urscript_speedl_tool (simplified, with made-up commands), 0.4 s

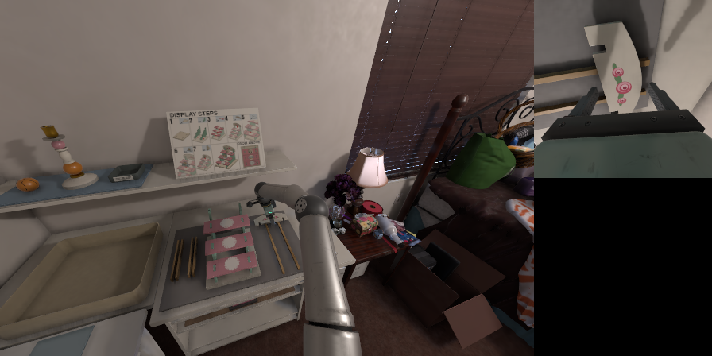R 19 701 764, 19 96 21, -26 -16 95, 90. Camera 743, 0 51 86, 100 0 0

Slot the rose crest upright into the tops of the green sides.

speedl(in_tool([0.007, 0.002, 0.032, 0.35, 0.00, -0.09]), a=5)
rq_move(46)
